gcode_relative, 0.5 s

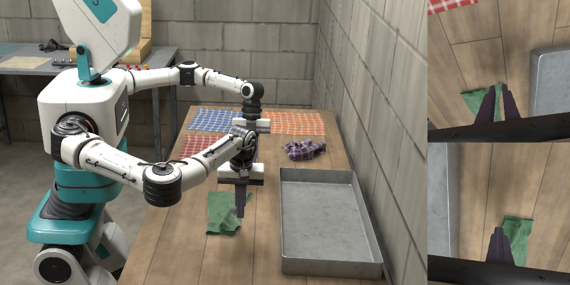R 500 -147 69, 1 13 -99, -100 9 0, 0. L 542 115 87, -3 -31 -95, 100 -9 0, 16. Base. Camera 432 -1441 876, -1 91 -41, 100 1 0

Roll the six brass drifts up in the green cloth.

T1 G91 G1 X2.9 Y26.6 Z-41.2 A-6.8 B0.9 C0.0 S0.2
